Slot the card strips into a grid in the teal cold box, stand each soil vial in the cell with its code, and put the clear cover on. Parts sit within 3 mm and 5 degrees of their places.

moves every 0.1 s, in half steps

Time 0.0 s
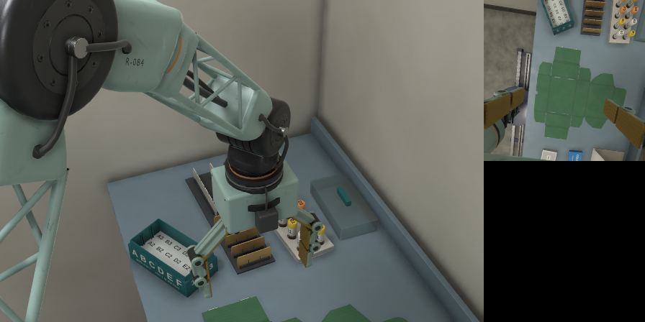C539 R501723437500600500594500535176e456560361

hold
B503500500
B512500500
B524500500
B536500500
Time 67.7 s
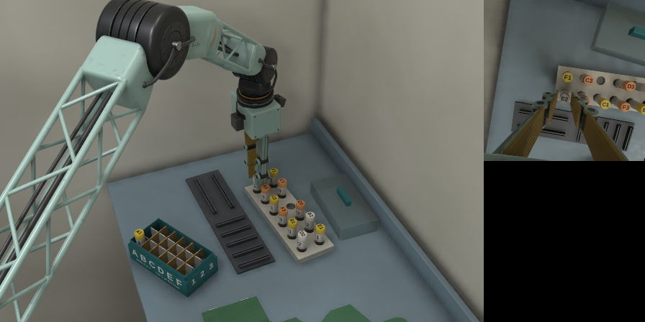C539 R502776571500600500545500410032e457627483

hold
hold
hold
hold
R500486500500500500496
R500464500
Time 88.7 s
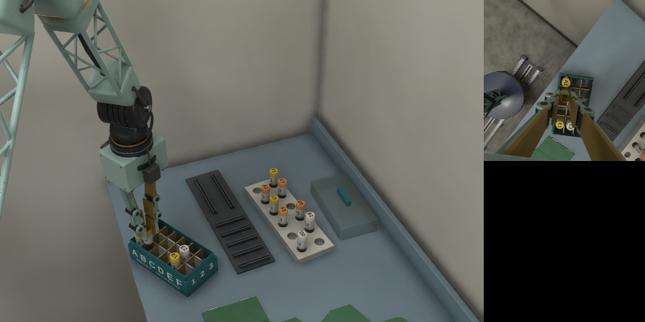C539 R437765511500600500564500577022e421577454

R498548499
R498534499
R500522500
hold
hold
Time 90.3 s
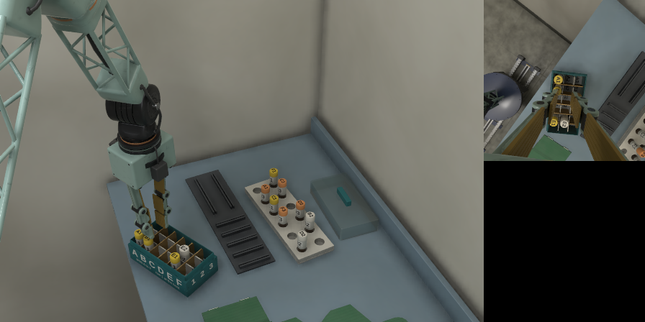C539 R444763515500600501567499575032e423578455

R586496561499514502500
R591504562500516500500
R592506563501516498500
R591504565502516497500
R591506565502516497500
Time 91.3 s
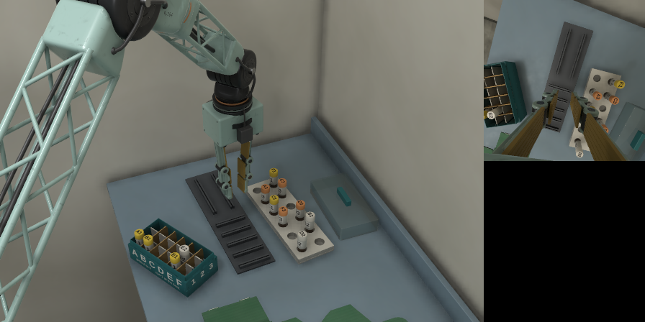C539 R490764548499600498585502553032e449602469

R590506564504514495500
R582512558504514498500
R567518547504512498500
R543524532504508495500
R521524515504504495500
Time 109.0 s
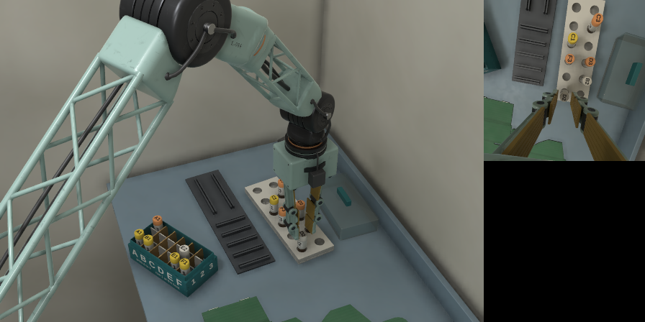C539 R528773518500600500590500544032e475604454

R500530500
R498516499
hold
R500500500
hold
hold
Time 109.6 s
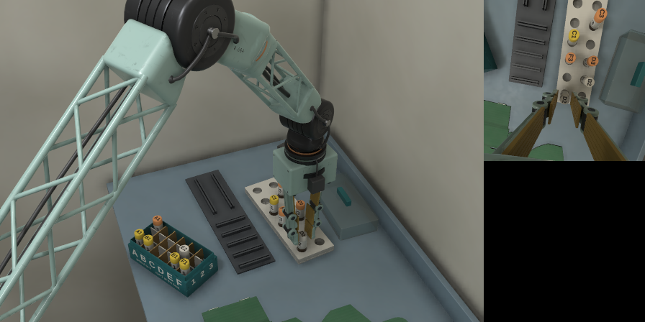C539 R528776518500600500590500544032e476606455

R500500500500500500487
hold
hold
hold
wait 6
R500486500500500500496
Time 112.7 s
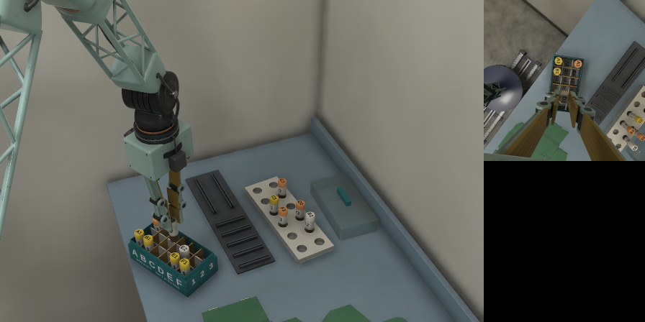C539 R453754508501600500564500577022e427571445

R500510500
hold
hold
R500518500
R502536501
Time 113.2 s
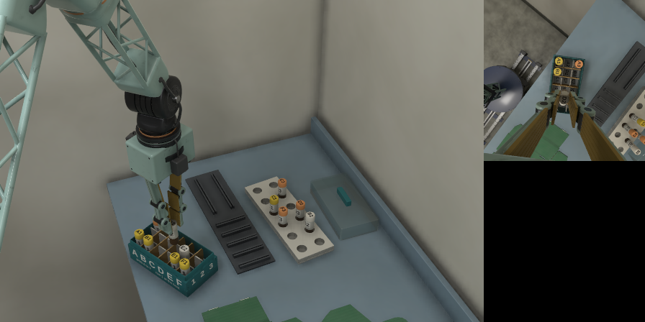C539 R453756508500600500564500577022e429573447

R502552501
R500552500
R500552500
R500548500
R500536500
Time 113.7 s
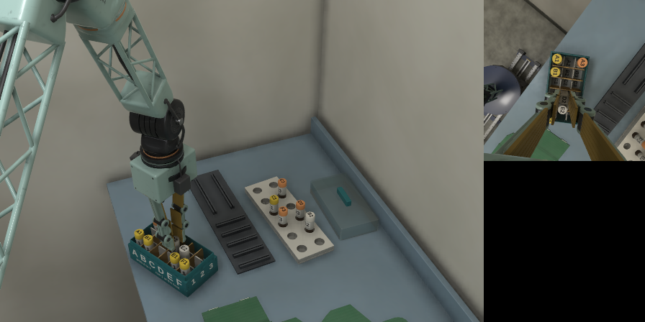C539 R453770508500600500564500577022e432581455

R500522500
hold
hold
hold
hold
R500500500500500500510
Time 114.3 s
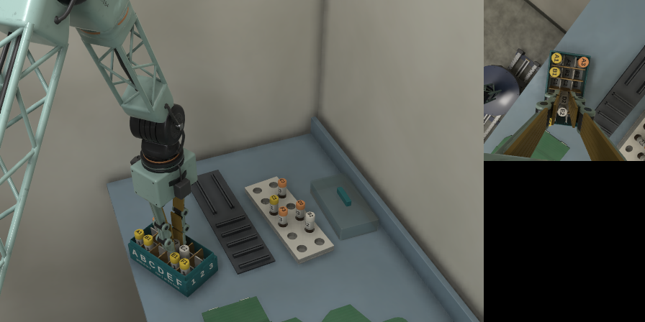C539 R453771508500600500564500577022e433582457

hold
hold
hold
R500496500
R502474501500502500500
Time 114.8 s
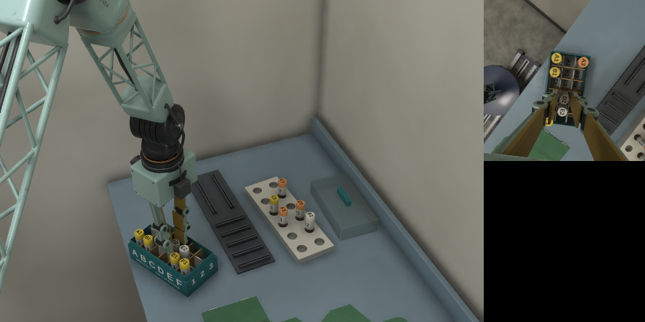C539 R453771508500600500564500577032e433582457

R509452504500506500500
R535452516500526500500
R565472530500548500500
R581492538497560500500
R585500540498562499500
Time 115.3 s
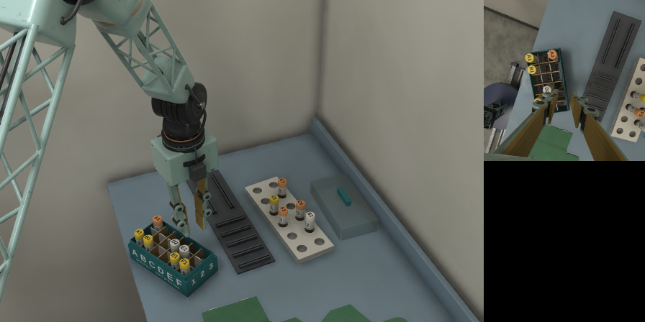C539 R466762514499600499586501551032e437580453

R586506541500562500500
R586506541501564498500
R586504541501564498500
R585504540502564497500
R586506541502562497500
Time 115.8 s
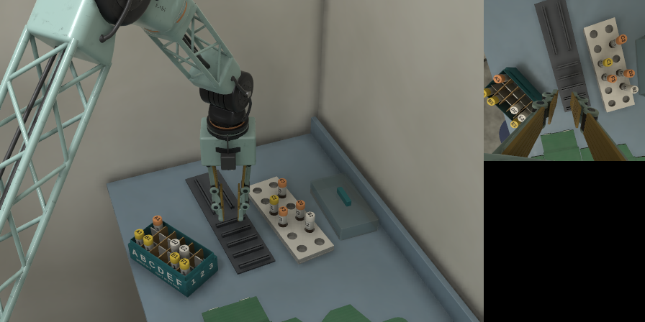C539 R488764525498600499600502495032e449590457

R585506540501562496500
R585504540501562496500
R585504540502562497500
R586504541502564497500
R586506541502564497500
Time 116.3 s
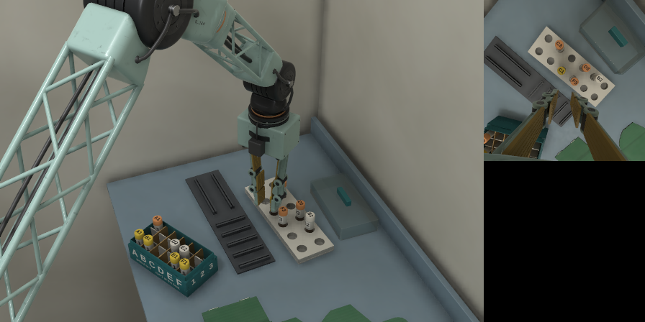C539 R510764535499600499581501442032e461601461

R585506540502562497500
R583506539502560497500
R573512536502552497500
R557520527502542497500
R533524517502526497500
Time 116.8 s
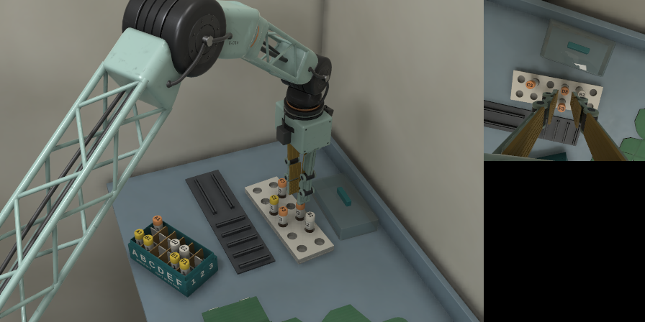C539 R529767544498600499546500411032e472615465

R514524508
R503516502
R500506500502500497500
hold
hold
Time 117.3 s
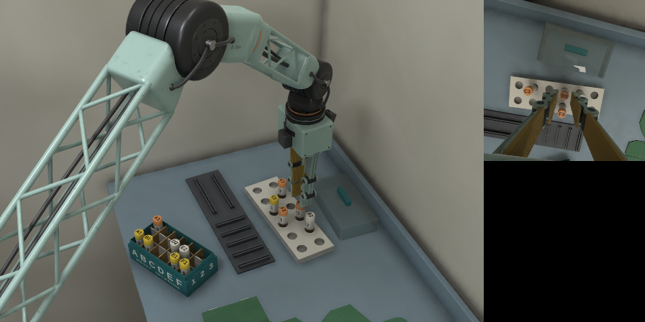C539 R529770545500600500544500410032e473617466

R500518500
R500532500
R500536500
R500522500
hold
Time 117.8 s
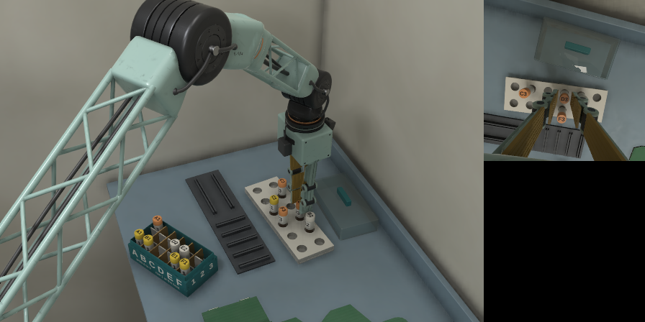C539 R529776545500600500544500410032e474620468

R500504500
hold
hold
R500502500500500500487
hold
hold
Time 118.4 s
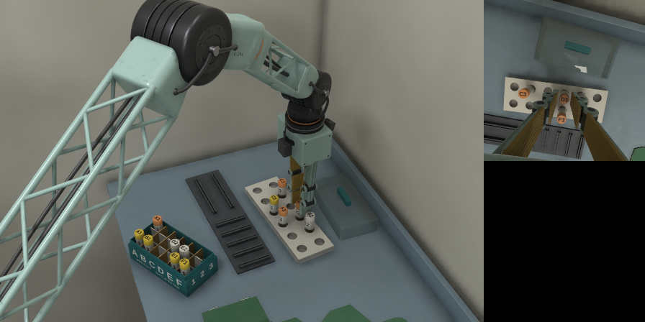C539 R529776545500600500544500410028e474621468

hold
R500494500
R500474500
R500444500500500500496
R500414500
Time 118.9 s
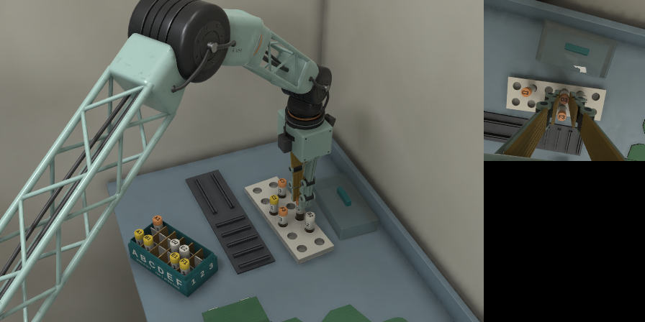C539 R529771545500600501544500410022e473617466

R495396496
R470404487497494500500
R439426475497490500500
R413462463497486500500
R398486457497482500500
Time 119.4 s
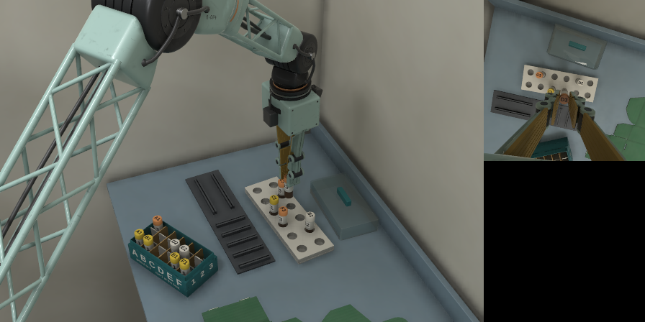C539 R519750540501600501549500413022e463599458

R393502453498482503500
R390502454498482503500
R393502453498482503500
R390502454496482505500
R391502452495482504500
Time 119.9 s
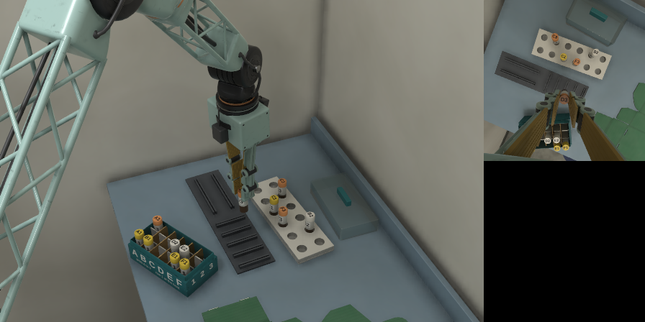C539 R491751528502600502563500422022e447584452

R392502455495480504500
R392502455498482503500
R396502456498482503500
R410504461498484503500
R428508469496488505500
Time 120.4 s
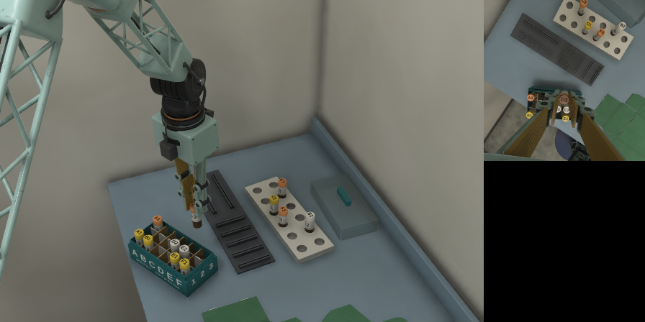C539 R464751516502600501575499434022e433575447

R457514481496494505500
R482520491
R496516499
hold
hold
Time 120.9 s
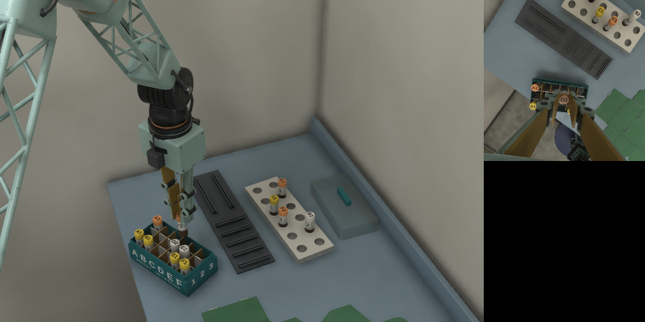C539 R458754513500600499577500436022e431575449

R502518501
R502536501
R500550503
R500550500
R500552500
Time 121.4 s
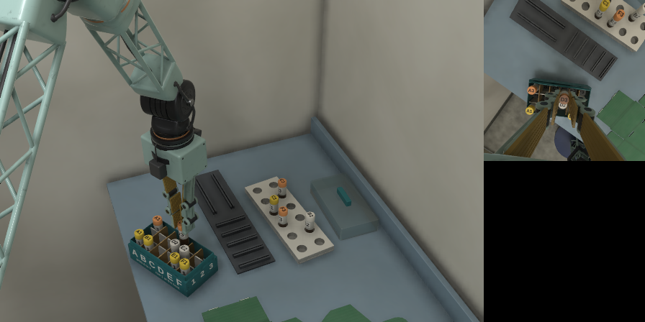C539 R458763514500600499577500436022e433580454

R500548500
R500536500
R500522500
R498510499
hold
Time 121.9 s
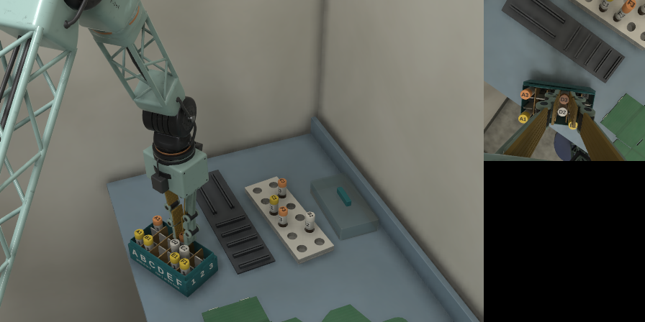C539 R458771514500600500576500436022e435585459

R500500500
hold
R500500500500498500510
R500500500
hold
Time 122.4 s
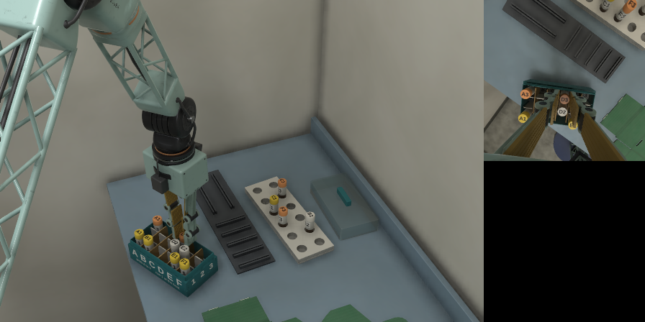C539 R458771514500600500577500436031e435585459

hold
R500496500
R502474501
R508454503500502500500
R540454517500508500500
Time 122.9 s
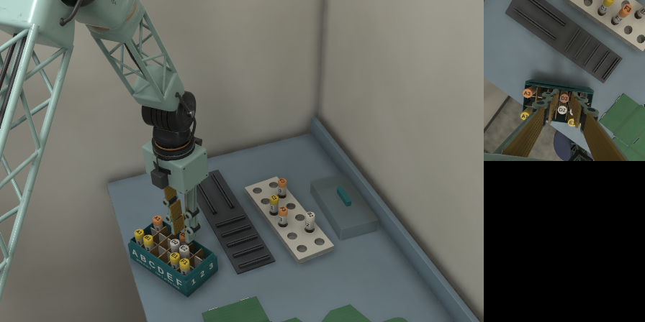C539 R459767514500600500577500436032e434582456

R575472530500516500500
R599492541499520502500
R605502543500520500500
R608506545501522498500
R607508544501522498500
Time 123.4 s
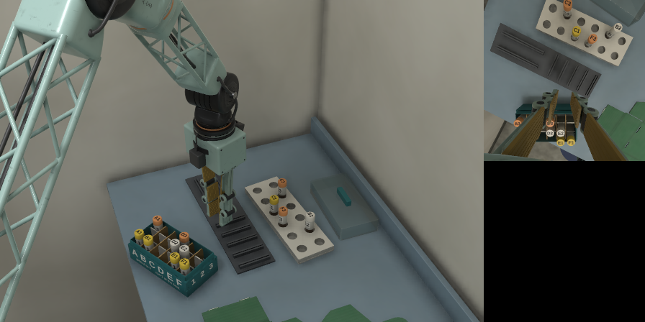C539 R482763524499600499565500424032e447589457

R607506544502520497500
R608508545502520497500
R604508544502522497500
R601508542502520497500
R587516537502516497500
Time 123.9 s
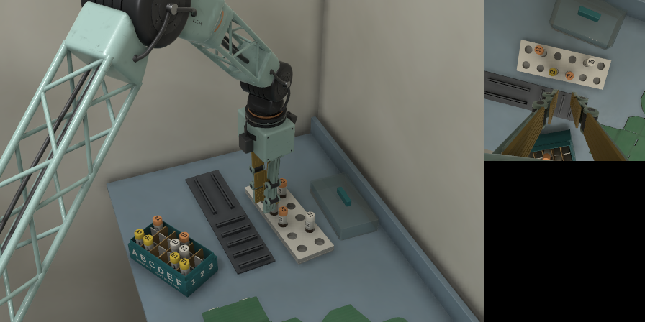C539 R509765535498600499550500413032e462602462

R569522528504514495500
R540526517
R515522506
R503516500501500496500
hold
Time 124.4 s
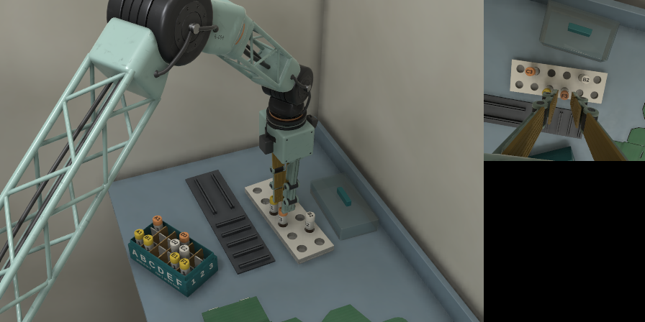C539 R518770539499600499544500410032e468610465

R500500500
hold
R500502500
R500516500
R500532500
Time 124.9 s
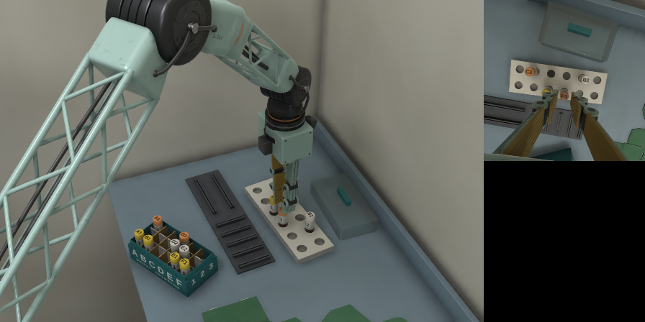C539 R518771539500600500544500410032e467610465

R502534501
R500524500
R500510500
hold
hold
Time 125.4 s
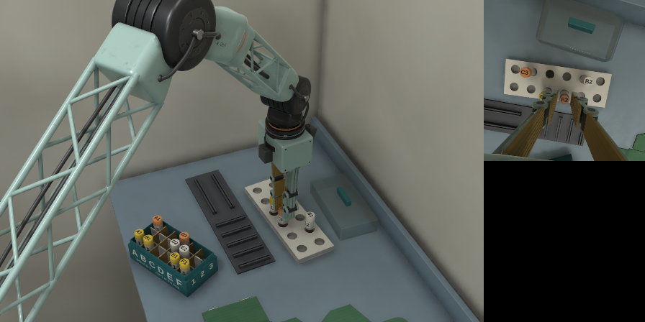C539 R518776539500600500544500410032e469613467

hold
R500500500500500500487
hold
hold
hold
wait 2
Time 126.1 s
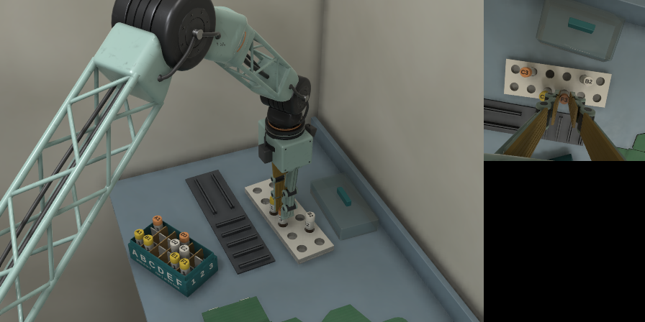C539 R518776539500600500545500410022e468613467

R500486500500500500496
R500464500
R500432500
R500410500
R489402492499498502500
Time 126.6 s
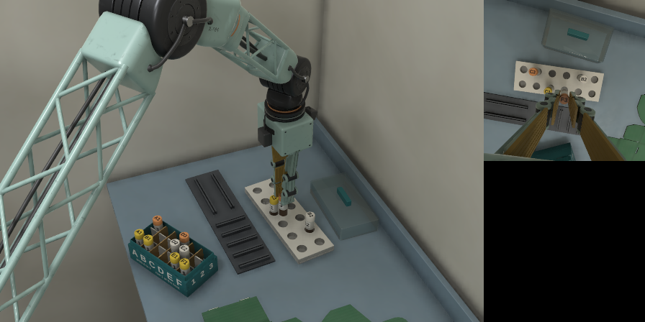C539 R518761539501600500545500410022e466606462

R469410477499494502500
R445438460499486502500
R423470446499482502500
R412496437497478500500
R409502435496478502500
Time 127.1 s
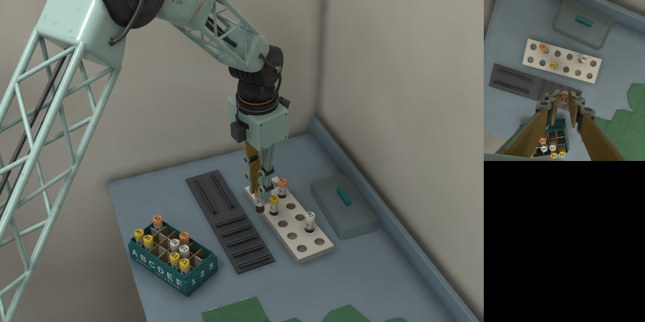C539 R501751527502600502557500418022e455588452

R409502435496478502500
R409502435498478503500
R409504435496478505500
R412502435495478504500
R420504443495480504500
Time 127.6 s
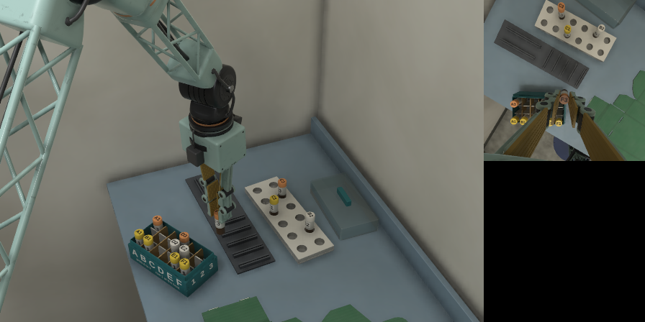C539 R478751510501600501572500431022e442576444

R431506452496482502500
R455512467498488503500
R477518483
R494516495
hold
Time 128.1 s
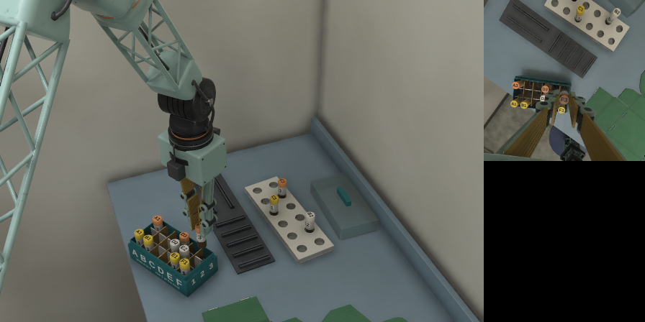C539 R470754504500600500577500436022e438573443

hold
hold
hold
R500518500
R500538500
R502552501
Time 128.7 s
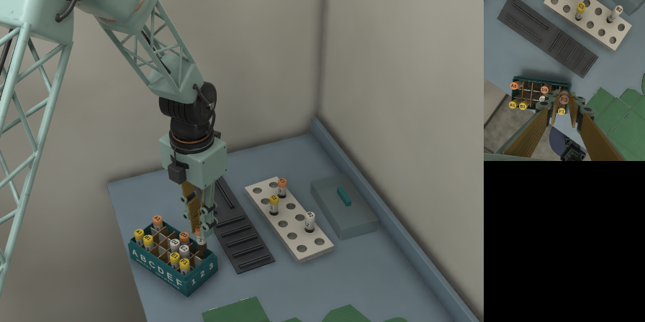C539 R470758504500600500577500436022e439575445

R500552500
R500550500
R500548500
R500534500
R500522500
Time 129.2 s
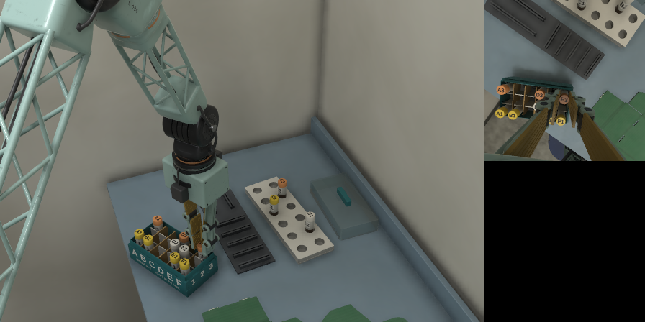C539 R470770504500600500577500436022e443583453

R500510500
hold
hold
R500502500500500500510
hold
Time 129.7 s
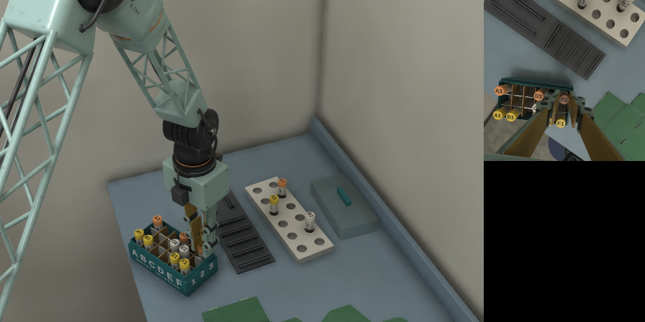C539 R470771504500600500577500436022e444583453

hold
hold
R500486500
R500464500
R518454509500504500500
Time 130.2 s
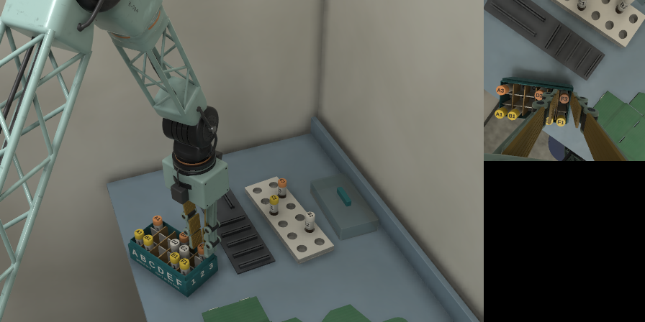C539 R470769504500600500577500436032e443582451

R551460525500510500500
R580480537499514502500
R593494542499516502500
R598504543500518500500
R600506547500518497500
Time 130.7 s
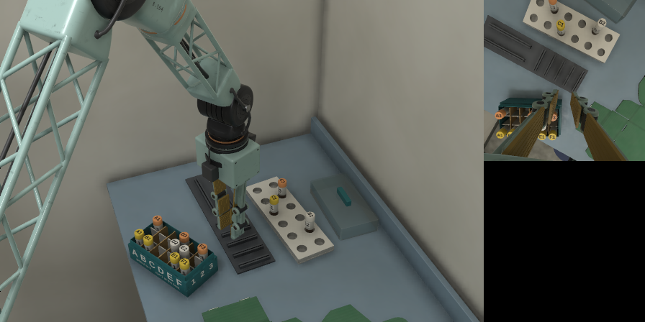C539 R489763513499600500568501427032e452586451

R598506545500518497500
R598506545502518497500
R600508544502518497500
R600506544502518497500
R598506545504518495500
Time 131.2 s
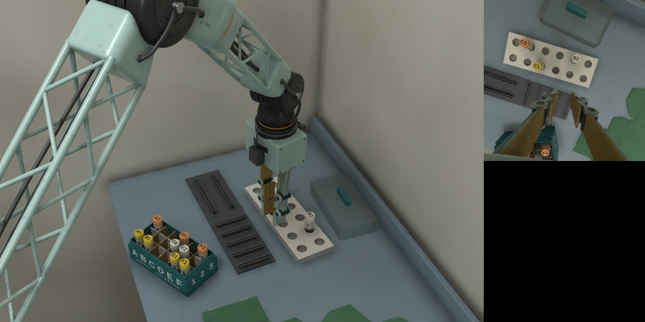C539 R514764524498600498556500417032e465599456

R597506544504518495500
R586510539504516495500
R569520531502512497500
R545524520502508497500
R522524511
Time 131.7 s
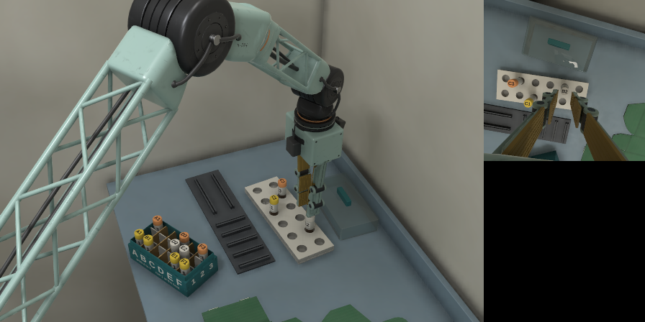C539 R534767533498600499545500411032e476612460

R505518504
hold
hold
R500500500
hold
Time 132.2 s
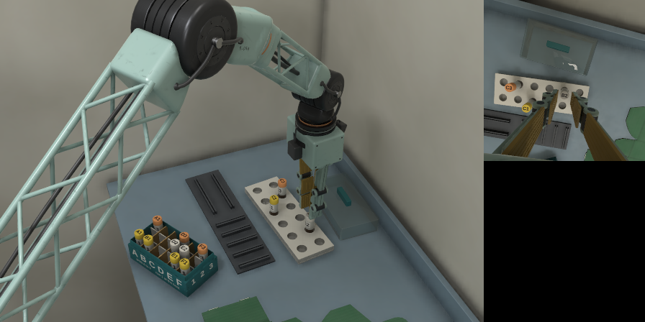C539 R534770534500600500544500410032e477613461

hold
R500516500
R500532500
R500536500
R500522500
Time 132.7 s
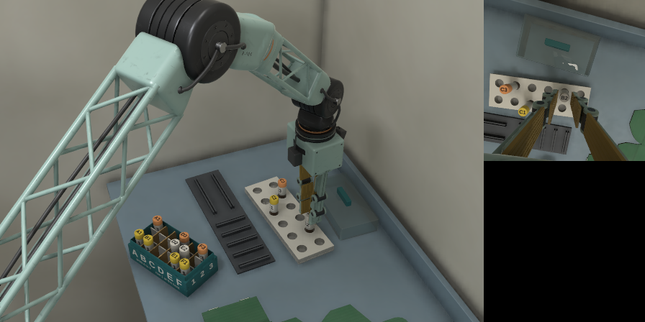C539 R534775534500600500544500410032e478616462

R500508500
hold
hold
R500500500
R500502500500500500487
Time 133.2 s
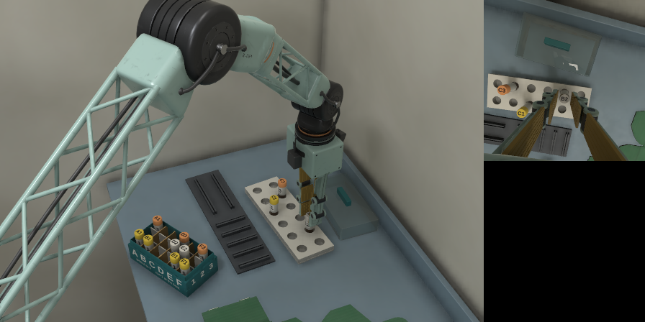C539 R534776534500600500544500410032e478616462

hold
hold
hold
R500496500
R500476500
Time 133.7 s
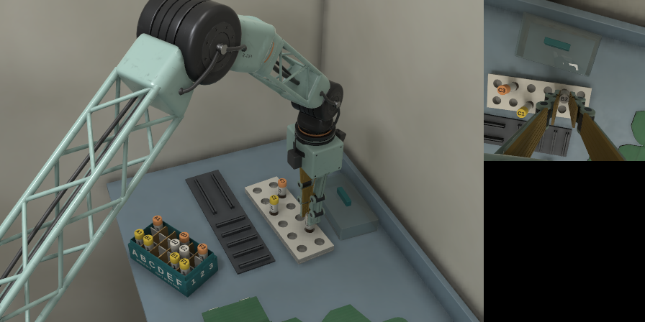C539 R534776534500600500544500410022e478616462

R500450500500500500496
R500418500
R496402499
R475402494499498502500
R450420490497494500500
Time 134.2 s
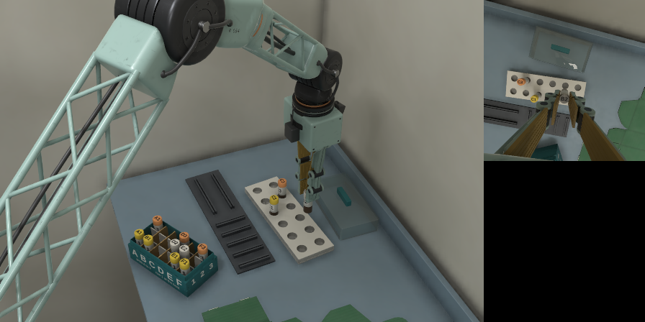C539 R531754533500600501545501411022e472604456

R421454486497490500500
R400484483497486500500
R390502484499486502500
R389500482498486503500
R390500481498486503500
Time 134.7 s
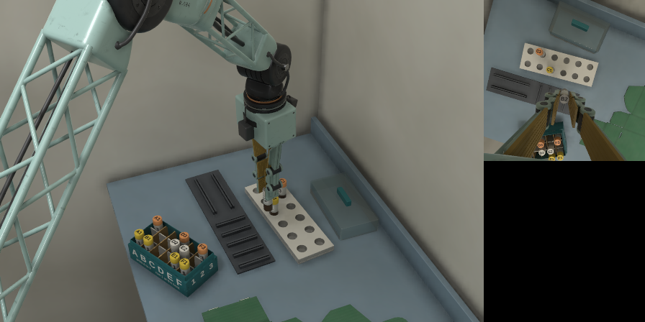C539 R505750529502600501556500417022e457590453

R391502479498486503500
R389502478498486503500
R390500481498486503500
R390502481498486503500
R391502482499486504500
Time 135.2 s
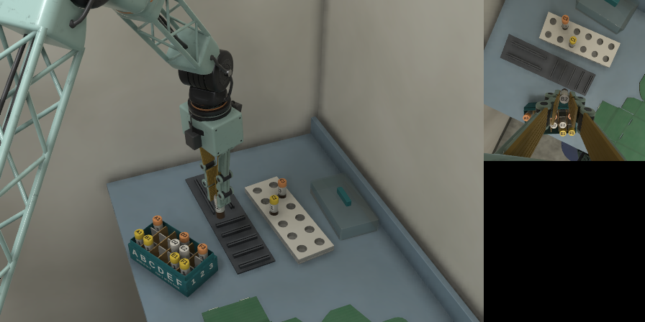C539 R476751523502600500566499424022e441580451

R391502482499486504500
R391502482498486503500
R391500482498486503500
R397502481498486503500
R410504483499488504500
